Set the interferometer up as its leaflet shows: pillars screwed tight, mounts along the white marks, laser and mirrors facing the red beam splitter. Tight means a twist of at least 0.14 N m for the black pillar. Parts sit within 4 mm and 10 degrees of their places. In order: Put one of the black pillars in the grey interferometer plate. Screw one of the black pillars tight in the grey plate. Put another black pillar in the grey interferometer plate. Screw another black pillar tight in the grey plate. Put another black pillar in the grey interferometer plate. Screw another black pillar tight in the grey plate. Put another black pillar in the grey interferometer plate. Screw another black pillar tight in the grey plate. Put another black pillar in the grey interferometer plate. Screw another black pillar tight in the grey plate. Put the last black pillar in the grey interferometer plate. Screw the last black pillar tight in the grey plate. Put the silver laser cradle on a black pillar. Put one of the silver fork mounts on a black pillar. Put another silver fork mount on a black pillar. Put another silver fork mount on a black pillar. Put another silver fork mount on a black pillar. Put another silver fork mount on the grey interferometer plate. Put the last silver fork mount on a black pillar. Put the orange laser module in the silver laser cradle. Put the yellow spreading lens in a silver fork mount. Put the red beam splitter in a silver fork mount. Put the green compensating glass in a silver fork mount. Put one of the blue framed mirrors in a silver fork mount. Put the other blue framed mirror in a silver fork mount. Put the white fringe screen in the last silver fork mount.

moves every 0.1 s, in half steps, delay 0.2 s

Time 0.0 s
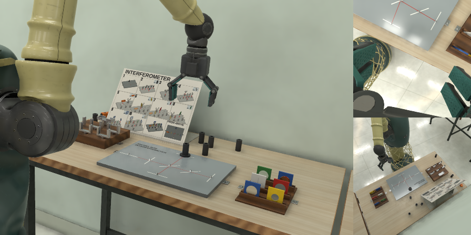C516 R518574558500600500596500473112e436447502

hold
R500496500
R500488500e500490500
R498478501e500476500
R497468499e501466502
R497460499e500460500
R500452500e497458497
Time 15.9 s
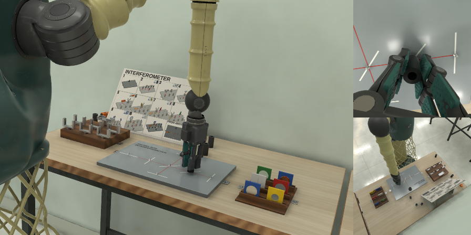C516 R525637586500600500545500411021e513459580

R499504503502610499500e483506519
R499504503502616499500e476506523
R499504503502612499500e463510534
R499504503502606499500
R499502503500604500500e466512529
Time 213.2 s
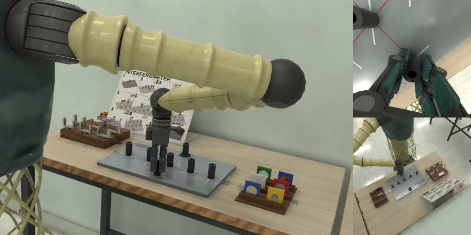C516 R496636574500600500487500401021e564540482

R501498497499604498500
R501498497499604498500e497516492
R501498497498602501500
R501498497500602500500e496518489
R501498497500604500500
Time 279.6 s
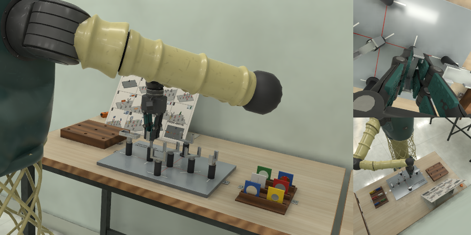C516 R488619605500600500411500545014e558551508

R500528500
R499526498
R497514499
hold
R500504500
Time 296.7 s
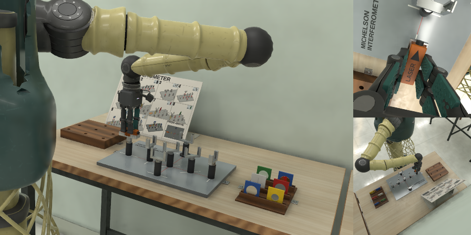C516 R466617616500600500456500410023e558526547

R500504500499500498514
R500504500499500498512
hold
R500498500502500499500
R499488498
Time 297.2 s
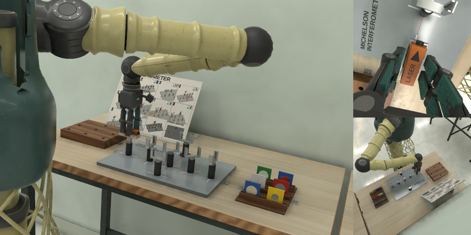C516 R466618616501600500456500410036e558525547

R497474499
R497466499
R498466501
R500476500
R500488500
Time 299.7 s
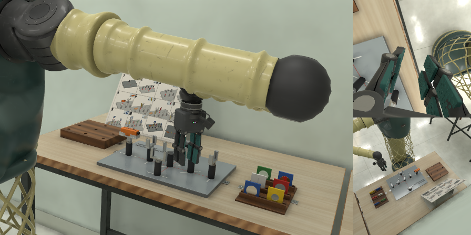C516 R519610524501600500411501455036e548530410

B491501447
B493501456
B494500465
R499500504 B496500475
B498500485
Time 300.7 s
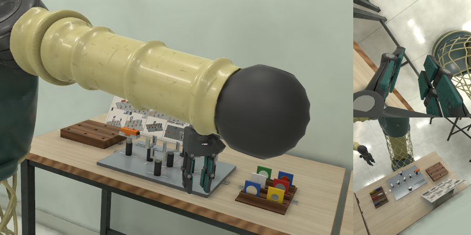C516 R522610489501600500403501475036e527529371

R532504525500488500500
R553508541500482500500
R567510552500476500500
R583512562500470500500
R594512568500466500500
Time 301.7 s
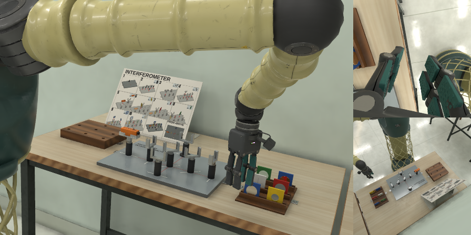C516 R558616514500600499423499436040e546500408

R596516572502464499500
R589522566501466497500
R578528557501472497500
R555542540502480499500
R531554523502488499500
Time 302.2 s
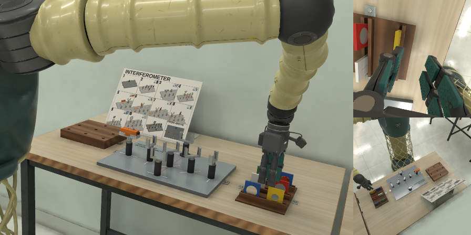C516 R586622535499600499450499413040e554500439

R514552510
R503538501
R497520497501500497500
R497506497
hold
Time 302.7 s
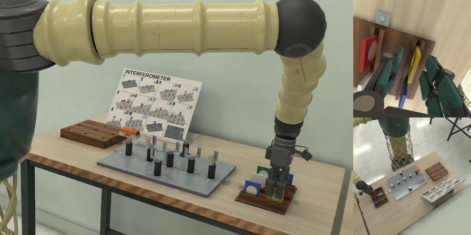C516 R590634538500600500455500411040e555506447

hold
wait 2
R499498498
hold
R497498499
hold
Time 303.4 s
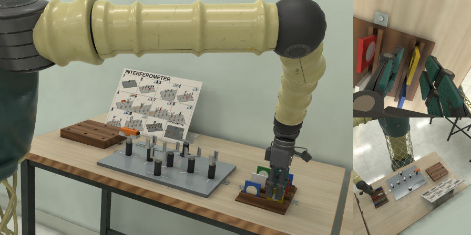C516 R590634538500600500455500411040e555506447

hold
R498496501500500500475
R498496501500500500460
hold
R498498501
hold
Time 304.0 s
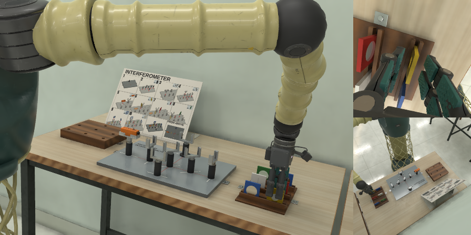C516 R590634537500600500455500411016e555505446

R498496501
R498480501
R498460501
R496436501
R492418503500498500500
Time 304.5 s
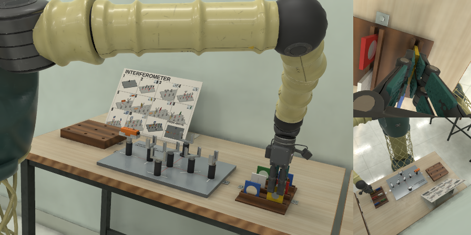C516 R590629538500600500455500411005e555503445

R486410507500494500500
R476408515498490501500
R457414528498482501500
R438426541498474501500
R417452553498464501500
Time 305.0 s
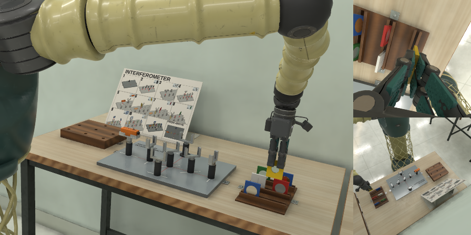C516 R586608540500600501460501408005e553495439

R401476563498458501500
R394492567500454500500
R393498568501454502500
R393500568501454502500
R391500570501452502500
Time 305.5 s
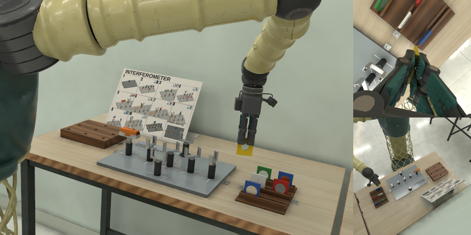C516 R561599556501600500497500400005e552488447

R391500570500452500500
R393498570500454500500
R393500568501454502500
R393500568501454502500
R393500568501454502500
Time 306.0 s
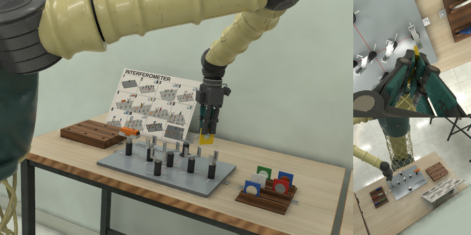C516 R532599576501600500541499409005e550484469

R393500568500454500500
R394500567500454500500
R397500564501456502500
R410504557501462502500
R426510548502468499500
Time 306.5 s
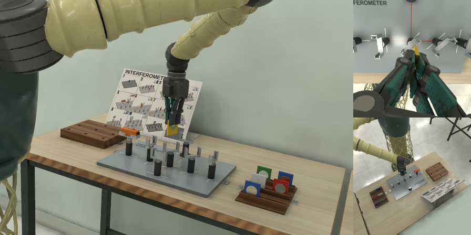C516 R500599596500600499579499438005e542484500

R450514533502476499500
R469518520501486502500
R486512507501494502500
hold
hold
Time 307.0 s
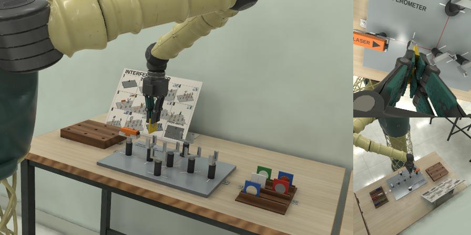C516 R487603605500600500589500455005e537487513

hold
R498512501501500502500
R499526503501498502500
R501528502
R500522500
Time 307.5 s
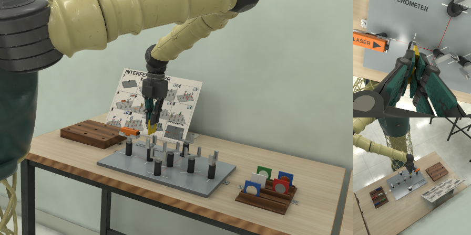C516 R487605605499600500589501455005e537487512

R499522498
R499526498
R498530501
R499532503
R500520500
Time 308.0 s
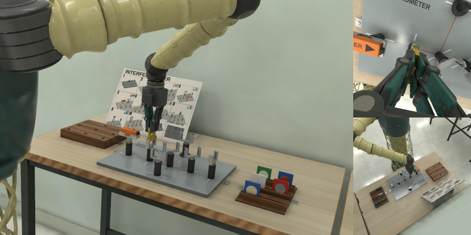C516 R487613605499600500590501456005e537493515

hold
hold
hold
R500502500500500500514
R500502500500500500512
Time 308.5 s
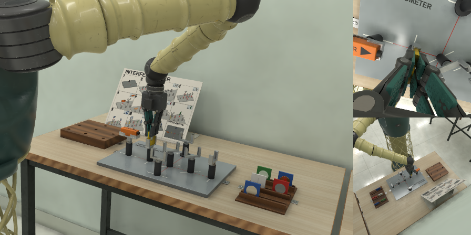C516 R487615605499600501590501456005e537494516

hold
hold
R498496501
R498482501
R501466497500502500500
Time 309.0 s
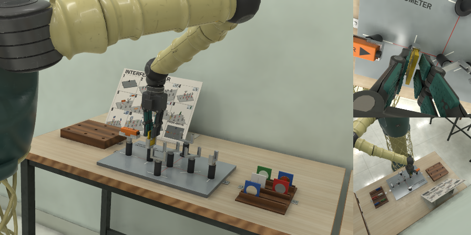C516 R487616605499600501590501456018e537494516

R513454493500506500500
R528452488500510500512
R555468476498522501500
R583488464498534501500
R601504456500540500500
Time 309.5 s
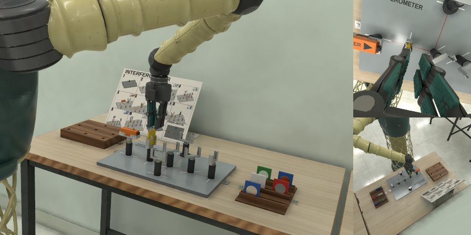C516 R494605602499600500585501447030e540488507

R608512451500544500500
R608516451500546500500
R609516453499544498500
R610518452497544499500
R610518452500546500500
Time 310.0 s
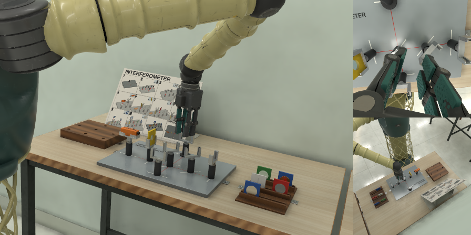C516 R523608588499600501557501418030e548490487

R611518448500546500500
R612516450499546498500
R609516453499544498500
R607516454499544498500
R609516453499546498500
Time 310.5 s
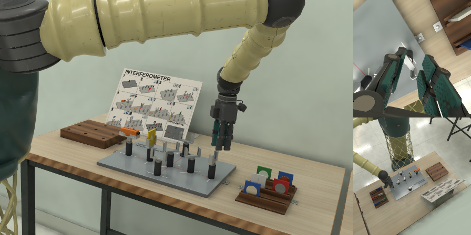C516 R554613574499600500516501401030e552494471

R610516452499544498500
R609518453499544498500
R605520454499544498500
R594524460499540498500
R581530465499534498500
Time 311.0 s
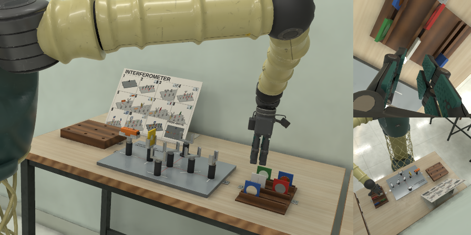C516 R585619561499600500473500404030e554500462

R557544475501522497500
R531556487501512497500
R511550496499506498500
R500536500
R496518501
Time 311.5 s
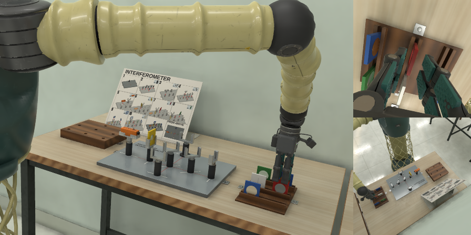C516 R599631554499600500455500411030e556508463

R498504501
hold
hold
R498500501500500500485
R498502501500500500470
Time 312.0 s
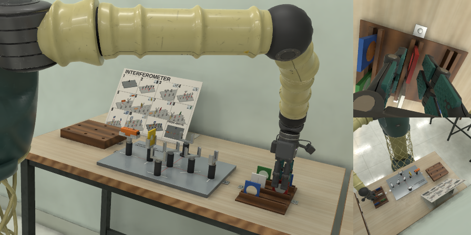C516 R598634554500600500455500411030e556509464

hold
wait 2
R500496500
R499482498
R497462499
R496440501
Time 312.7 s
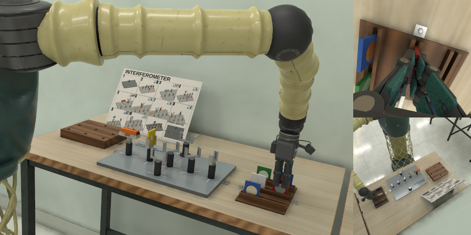C516 R599633554500600500455500411005e556509463

R494424502500498500500
R487414507500496500500
R478410510498496501500
R463414515498492501500
R443422525498486501500
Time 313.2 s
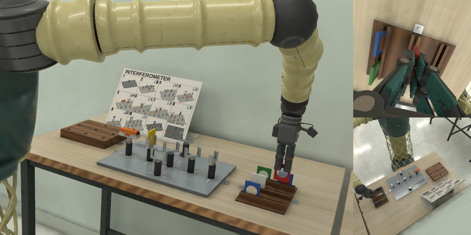C516 R597615555500600501456501410005e554498457

R419444535500482500500
R401468544501478502500
R393486546499474503500
R390496548498472501500
R386500549500472500500
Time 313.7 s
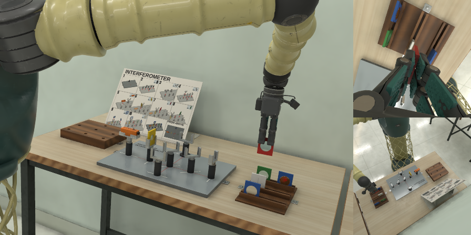C516 R577599564500600500472501404005e552489459

R384500550501472502500
R386498549501474502500
R386498551501474502500
R388500550500472500500
R388500548500472500500
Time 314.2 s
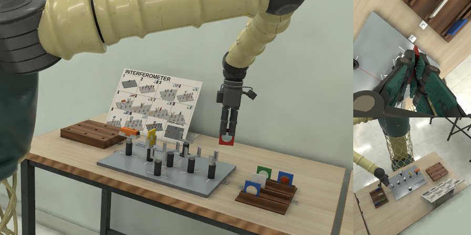C516 R549599576501600500495500400005e551486470

R390500548501474502500
R395502544501476502500
R407506537498478501500
R425508533500482500500
R447514525501488502500
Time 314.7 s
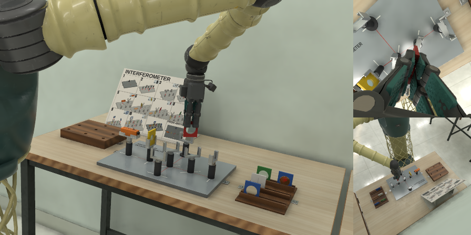C516 R516600591500600500523500403005e544483492

R469518513501492502500
R487512505
hold
hold
hold
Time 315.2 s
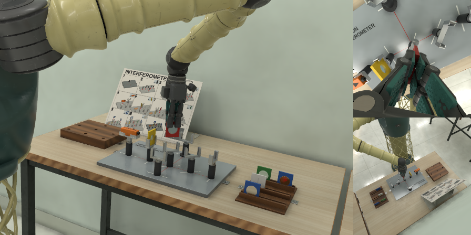C516 R506603596500600500531500405005e543484499

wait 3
R500500500
hold
hold
R500512500
R500522500
R500524500
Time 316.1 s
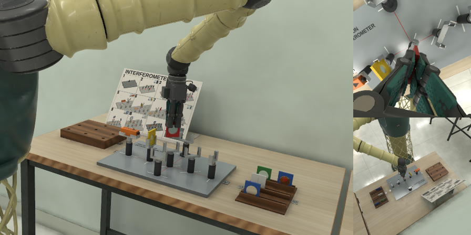C516 R506603596500600500531500405005e543485499

R500520500
R500518500
R500516500
R500520500
R500526500
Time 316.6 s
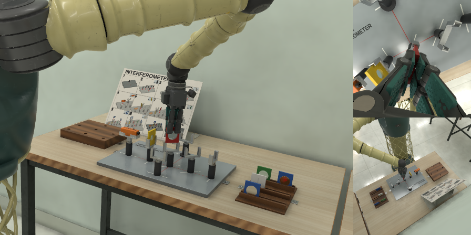C516 R506609596500600500531500405005e543488501

R498528501
R498526501
R497514499502498499500
R500504500
R500504500500500500500
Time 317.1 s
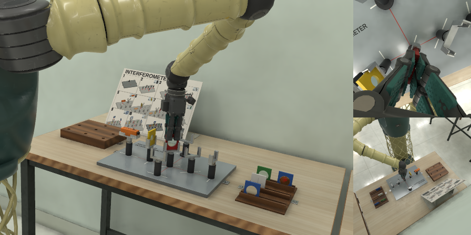C516 R506616596500600500531500405005e543491502

hold
R500504500500500500514
R500504500500500500512
hold
hold
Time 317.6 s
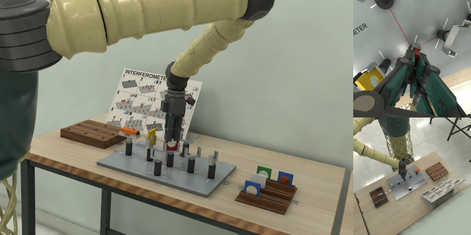C516 R506616596500600500532500405009e543492502

R498496501
R498480501
R502462499
R516452497500504500500
R533454492500510500512
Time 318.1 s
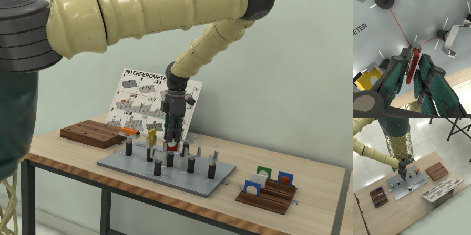C516 R506613596500600500532500405018e543489501

R568474489500518500500
R596498483500526500500
R614516481500530500500
R620522481500532500500
R620526479500534500500
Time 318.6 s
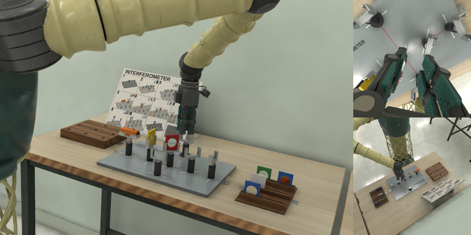C516 R520606593500600501519501402030e546488492

R622526478499534498500
R622524480499532498500
R622524480499532498500
R622526478499534498500
R617526477501532497500
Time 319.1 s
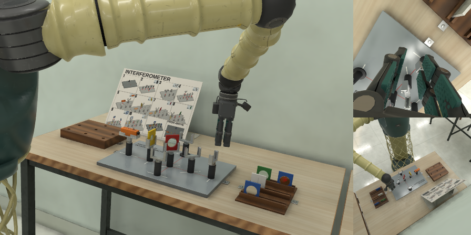C516 R554613587499600500487500401030e550495483

R608530481501528497500
R591536487499526498500
R563550492499518498500
R535558496501510497500
R515552499
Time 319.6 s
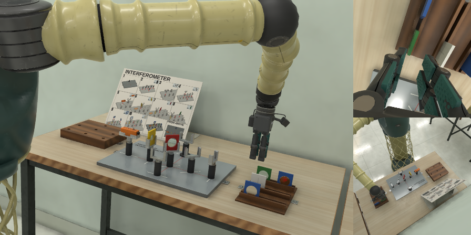C516 R587623580499600500458499409030e553508482

R503538501
R496520501
hold
R498500501
hold
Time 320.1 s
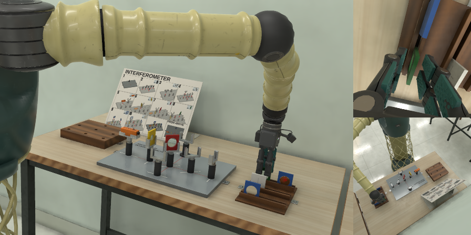C516 R590634580500600500455500411030e552513484

R498500501500500500485
R498498501500502500500
R498498501500504500476
hold
hold
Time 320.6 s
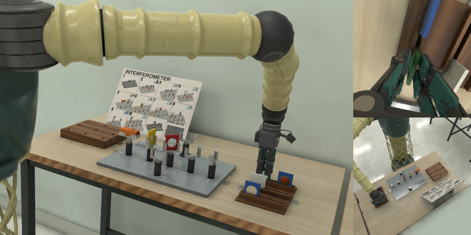C516 R590634580500600500454500411012e552513484

R498498501
R498496501
R498480501
R498460501
R497436499500498500500
R494420500
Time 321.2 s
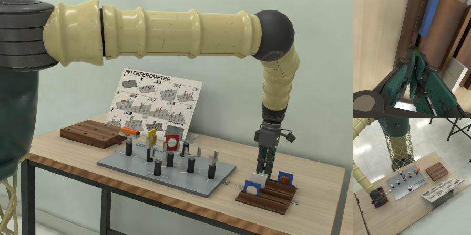C516 R590631580500600500454500411005e553511483

R484410502500496500500
R472410504498492501500e495444480
R453414504498484501500e493442481
R430424506498476501500
R405448508498468501500
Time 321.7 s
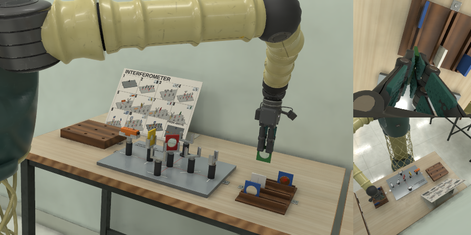C516 R586609580501600501459501409005e552496476

R384474509499460503500
R376492510499456503500
R374498511498456501500
R373502513498458501500
R376502514499458503500
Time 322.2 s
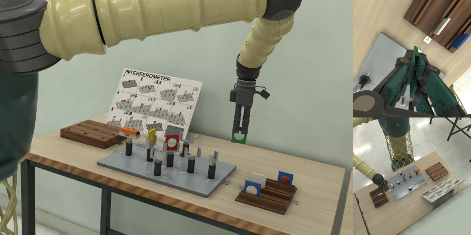C516 R557599583501600500492500400005e550488475

R391506511499462503500
R409510507501470502500
R438516505501478502500
R463518503501486502500
R482512502
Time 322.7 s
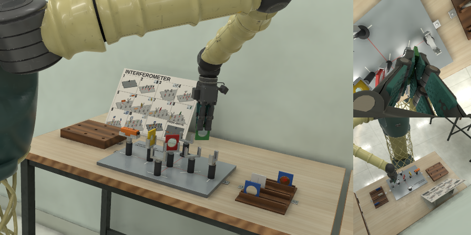C516 R528601586500600500526500403005e548486482

hold
hold
R500500500
R500502500
R500512500
